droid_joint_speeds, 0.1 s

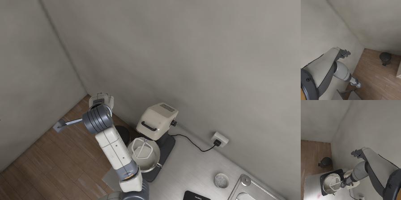R joints -4 109 51 89 104 -98 14, 361 -377 1636, 0 0 -100, 100 0 0, 96, tips 15 -12 123, 21 106 124, 4 106 125, -13 107 122, -28 104 102. L joints 144 17 -91 89 106 -94 73, 384 -13 1634, 0 0 -100, -100 0 0, 96, tips 15 12 123, 21 -106 124, 4 -106 125, -13 -107 122, -28 -104 102. Torso joints 941. Camera 29 -462 2289, 47 -13 -87, -26 -97 1

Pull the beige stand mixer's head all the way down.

[0.00, 0.00, 0.00, 0.01, 0.00, 0.00, 0.01, 0.00, 0.000, 0.000, 0.000, 0.000, 0.000, 0.000, 0.000, 0.000, 0.000, 0.000, 0.000, 0.000, 0.000, 0.000, 0.000, 0.00, 0.01, 0.00, 0.01, 0.00, 0.00, 0.01, 0.00, 0.000, 0.000, 0.000, 0.000, 0.000, 0.000, 0.000, 0.000, 0.000, 0.000, 0.000, 0.000, 0.000, 0.000, 0.000, -0.097]
